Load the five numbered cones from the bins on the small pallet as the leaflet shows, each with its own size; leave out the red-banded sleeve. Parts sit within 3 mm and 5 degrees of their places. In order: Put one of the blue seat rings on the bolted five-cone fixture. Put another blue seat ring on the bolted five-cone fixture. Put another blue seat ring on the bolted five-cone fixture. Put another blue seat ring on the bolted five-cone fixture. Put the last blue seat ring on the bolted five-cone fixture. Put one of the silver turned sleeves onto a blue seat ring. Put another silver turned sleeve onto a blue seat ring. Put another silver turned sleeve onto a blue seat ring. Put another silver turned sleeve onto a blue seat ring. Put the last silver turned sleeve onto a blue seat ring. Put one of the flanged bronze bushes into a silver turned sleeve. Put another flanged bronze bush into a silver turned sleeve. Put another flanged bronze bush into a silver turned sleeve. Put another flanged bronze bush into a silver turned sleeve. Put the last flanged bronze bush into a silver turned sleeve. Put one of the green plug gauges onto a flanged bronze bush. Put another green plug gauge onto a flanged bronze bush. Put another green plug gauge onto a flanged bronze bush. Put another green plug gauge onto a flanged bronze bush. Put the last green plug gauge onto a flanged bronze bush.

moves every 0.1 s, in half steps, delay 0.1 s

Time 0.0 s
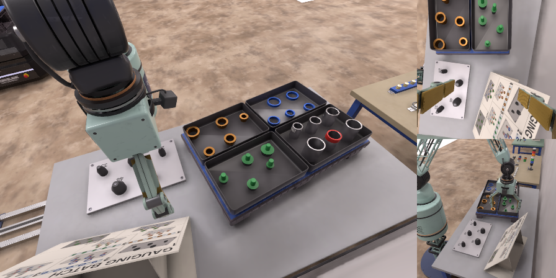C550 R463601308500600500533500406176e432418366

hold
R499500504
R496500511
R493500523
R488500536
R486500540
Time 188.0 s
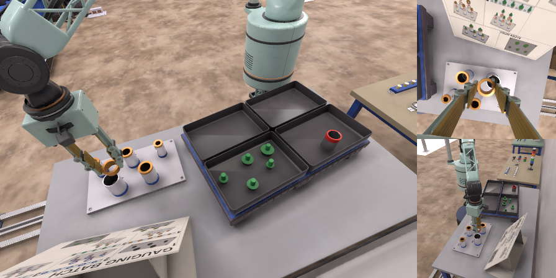C550 R409626331502600502406502467055e480496409

R487522490
R496514499
hold
R500498500
hold
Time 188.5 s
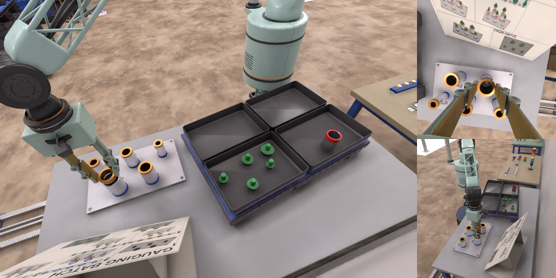C550 R406630330500600500406500467055e480498409

hold
hold
R500506500
R500514500
R500520500
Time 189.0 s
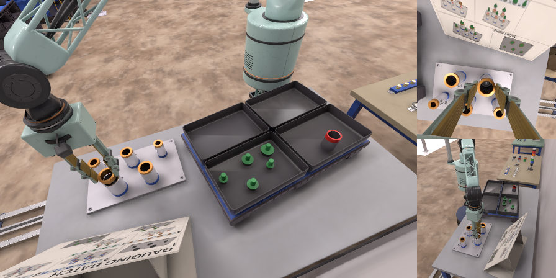C550 R406631330500600500406500467055e479499409

R500520500
R500518500
R500516500
R500510500
hold
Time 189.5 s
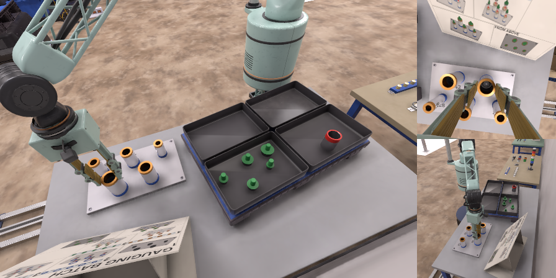C550 R406636329500600500406500467055e479502408

hold
R500504500500500500515
R500504500500500500513
hold
hold
hold
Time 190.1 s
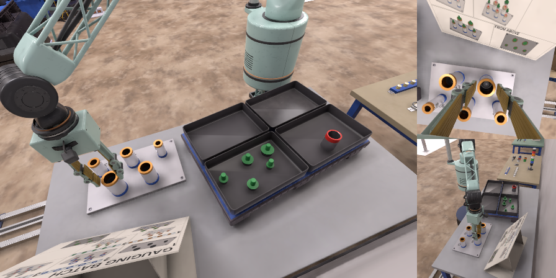C550 R406636329500600500406500467068e479502408

hold
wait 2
R500490500
R500478500500500500461
R506460500500506500500
R518450499500514500500
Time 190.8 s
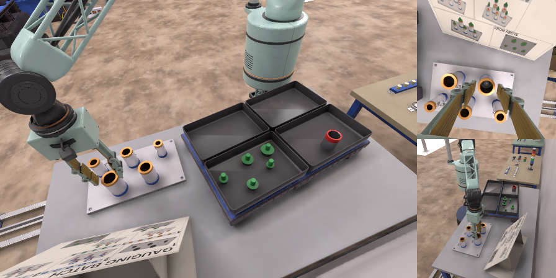C550 R406632330500600500405500469055e480498409

R544448498500522500500
R572458499501526498500
R592470496503528499500
R600480497503528499500
R605490497503528499500
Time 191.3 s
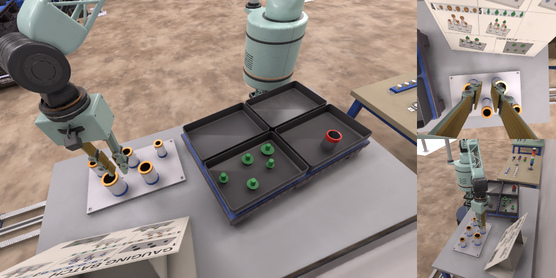C550 R426622329499600499400499492029e492479409

R605494497501528498500
R605498497501528496500
R604500499503528497500
R603500496503528497500
R605500495501528496500
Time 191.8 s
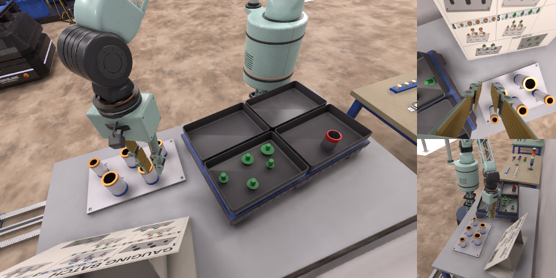C550 R455621328498600499402499520029e508465406

R605498497501528496500
R604500499501526496500
R605500497501526496500
R602504498501528496500
R598506496501528496500
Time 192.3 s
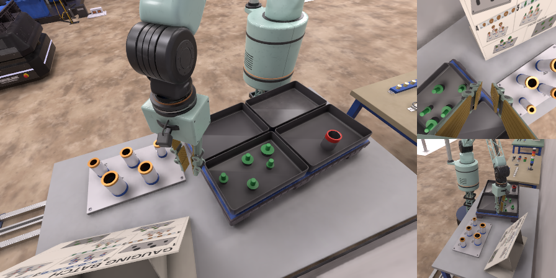C550 R483621327499600499411499545029e523456404

R590510497501528496500
R572514497501526496500
R553516497501522498500
R532516500501514498500
R515514500501508498500
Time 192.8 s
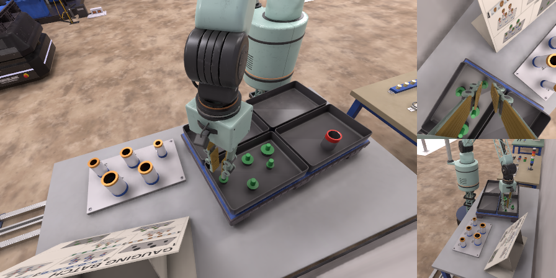C550 R501625326499600500423499564029e533454400

R504508500
hold
R500500500499500497500
hold
hold
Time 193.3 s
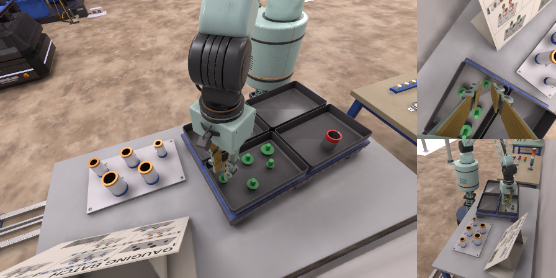C550 R502626326500600500424500565029e533455400

hold
R500508500
R502518501
R502528501
R500534500
R500528500
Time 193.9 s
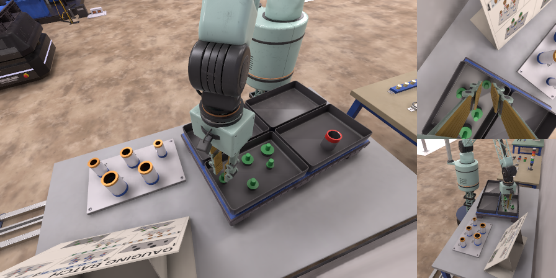C550 R502631326500600500424500565029e532458398

R500518500
hold
hold
hold
R500500500500500500471
hold
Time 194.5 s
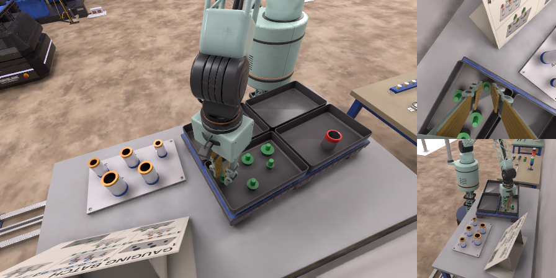C550 R502634326500600500424500565029e531460397

hold
hold
hold
hold
hold
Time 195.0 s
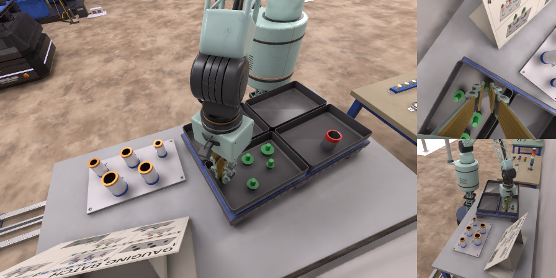C550 R502634326500600500424500565015e531460397

hold
R500490500
R500476500
R499452502
R497432501
R490418503502496501500
R477416504503490499500
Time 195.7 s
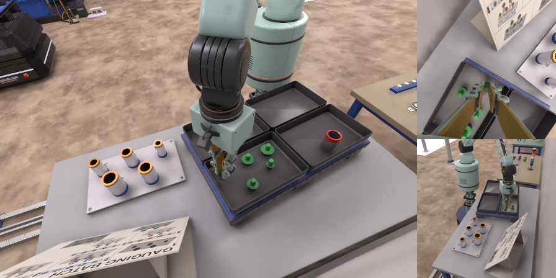C550 R501622326500600499424500565015e534451403

R451430509503484499500
R426448513501482498500
R408474515501482498500
R396492517500480500500
R394504518499480502500
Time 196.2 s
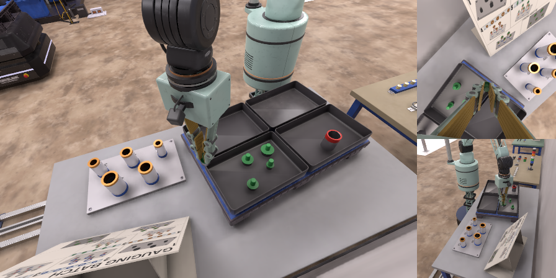C550 R481608330501600500413501550015e523448410

R396510518499482502500
R396514517499482504500
R396518518500480504500
R396518518500480504500
R396516518499480504500
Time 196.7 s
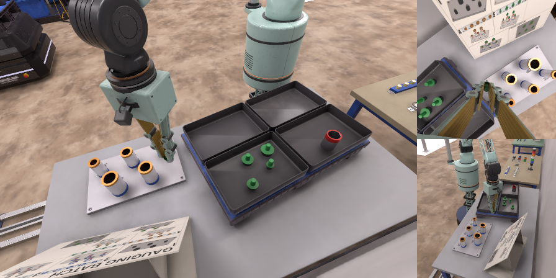C550 R455611335502600501406501535015e506458412

R396516517499482504500
R396516518499482504500
R396518518499480504500
R397518519499480504500
R396516517499482504500
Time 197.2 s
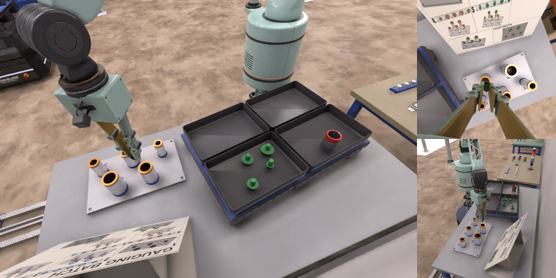C550 R427616340501600501401501516015e490471416

R396516517499482504500
R396518517499480504500
R398522517499480504500
R405524518499482504500
R412526514499482504500
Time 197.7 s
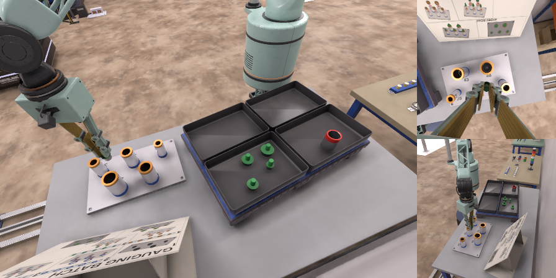C550 R396621346502600501400502496015e474490419

R429524510499482504500
R448526507499484504500
R468522504499490504500
R484516502499494504500
R496508500
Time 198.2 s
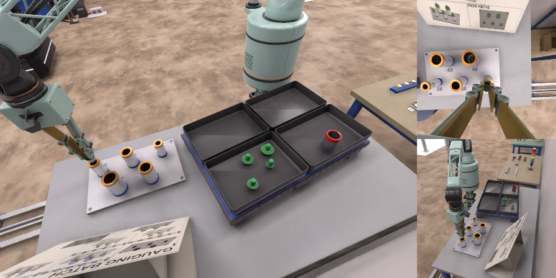C550 R384627348501600501401501484015e467503420

hold
hold
hold
hold
R500508500
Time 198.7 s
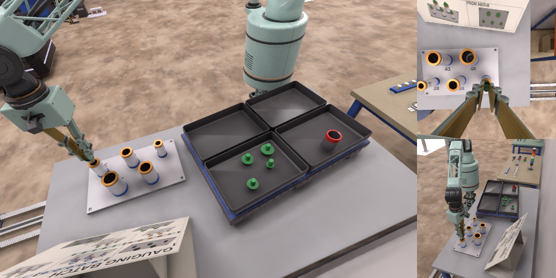C550 R384628348500600500401500483015e467502420

R500516500
R500524500
R500524500
R500522500
R500518500
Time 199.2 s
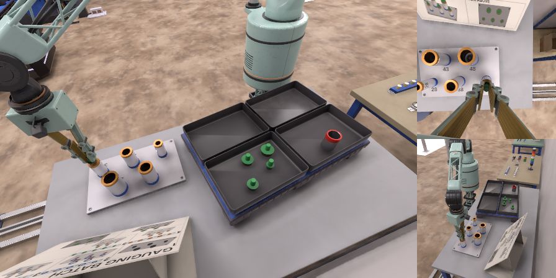C550 R384633348500600500401500483015e466505420

R500510500
hold
hold
R500504500500500500514
R500504500500500500513
hold
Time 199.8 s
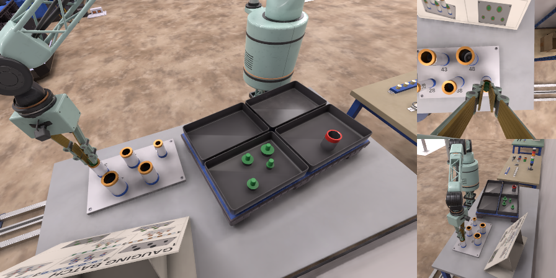C550 R384634348500600500401500483018e466506419

hold
hold
hold
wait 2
R500490500
R500476500
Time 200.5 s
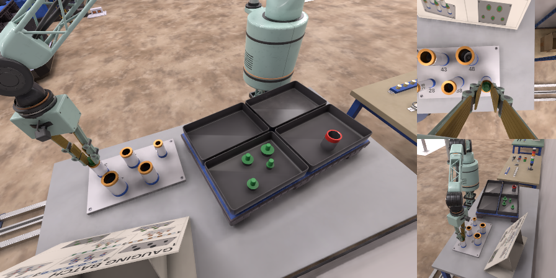C550 R384634348500600500401500483028e466506420

R503452499
R507434499500500500511
R524424499
R548428500501498498500
R574444497
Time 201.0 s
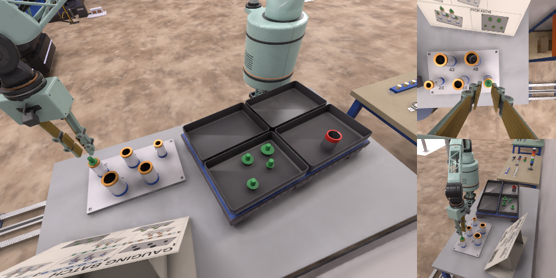C550 R389618347500600499401499483039e471490421

R593462499501496498500
R605480497503496499500
R608492498503496499500
R609502496
R607506497501496496500
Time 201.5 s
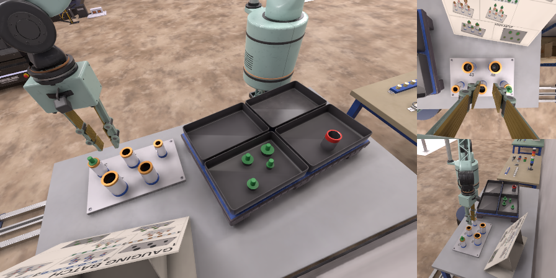C550 R417613347498600499402498480039e488467421

R607506497
R607508497503496497500
R608508498503496497500
R608508498501496496500
R604506499501496496500
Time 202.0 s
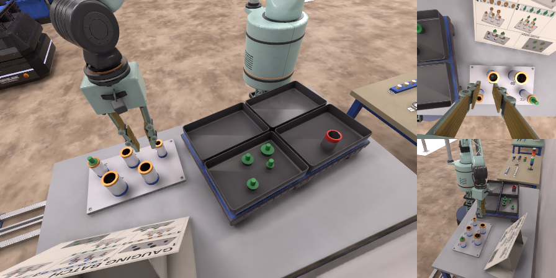C550 R446615346498600499403498476039e503454418

R607508497501496496500
R607510496501496496500
R607508497501496496500
R605508497501496496500
R607508497501496496500
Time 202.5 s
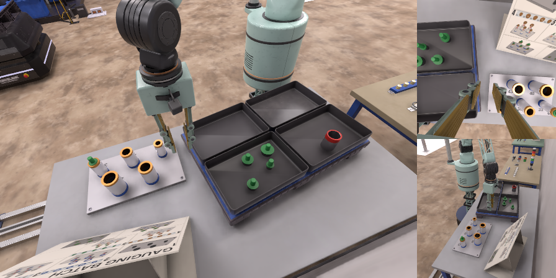C550 R475617345498600499404498473039e519446414

R607508497501496496500
R607508497501496496500
R605510497501496496500
R605512497501496496500
R600514497
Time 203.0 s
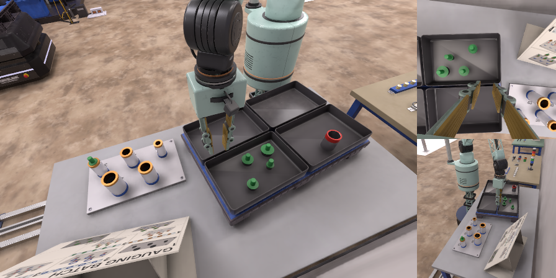C550 R504620344499600500405499469039e535442410

R591516498501496496500
R574518499
R556520501500498496500
R533518498499498497500
R515516500
